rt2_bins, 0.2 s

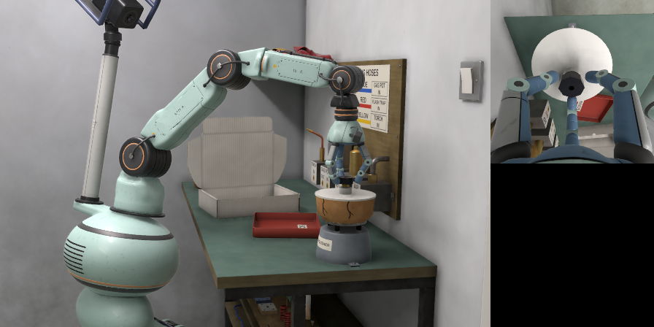R 209 -565 212, 1 0 -100, -46 89 -1, 48, tips 0 -32 146, 27 16 146, -28 16 146. Base. Camera -1019 -1563 477, 66 74 -15, 75 -66 0

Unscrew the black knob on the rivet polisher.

0 128 128 128 128 128 128 209 128 137 128 121 123 128 136 124 128 128 128 128
